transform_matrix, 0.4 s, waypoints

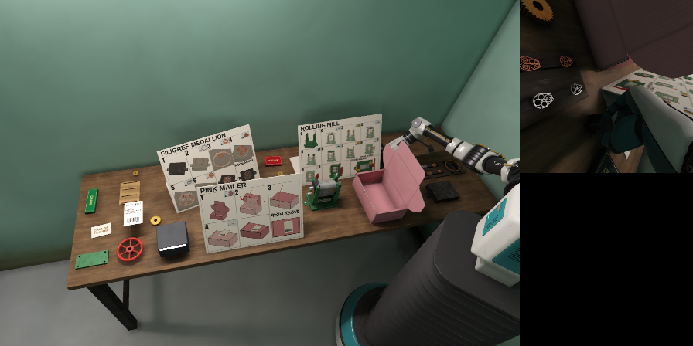R 427 -525 34, 33 -10 -94, 28 96 0, 7, tips 15 32 124, 15 64 125, 6 44 72, -10 40 63, -21 39 57. Base. Camera 395 832 1319, 32 -55 -77, -84 -53 3
matrix: -0.903 0.281 0.326 0.427 0.263 0.960 -0.099 -0.525 -0.341 -0.004 -0.940 0.034; gripper: 0.007; thumb: 0.015 0.032 0.124; index: 0.015 0.064 0.125; middle: 0.006 0.044 0.072; ring: -0.010 0.040 0.063; little: -0.021 0.039 0.057
base: 0.000 0.000 0.000

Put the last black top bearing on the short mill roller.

matrix: -0.893 0.309 0.327 0.433 0.292 0.951 -0.101 -0.526 -0.342 0.005 -0.940 0.107; gripper: 0.000; thumb: 0.017 0.046 0.120; index: 0.017 0.051 0.121; middle: 0.006 0.044 0.067; ring: -0.010 0.040 0.059; little: -0.021 0.040 0.054
